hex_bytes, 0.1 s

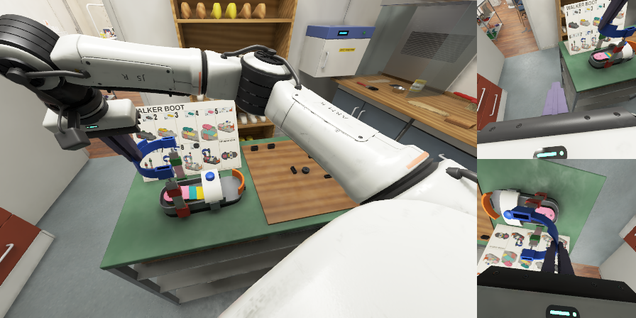R -276 275 320, -10 93 36, -97 0 -25, 7. L -481 265 28, -6 65 76, 100 0 8, 0. Base. Head -35 42. Camera 523, 0 67 75, 100 0 0

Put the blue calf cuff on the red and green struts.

80C7FC81A800800800FF5800800800800800800FFF800800800800800
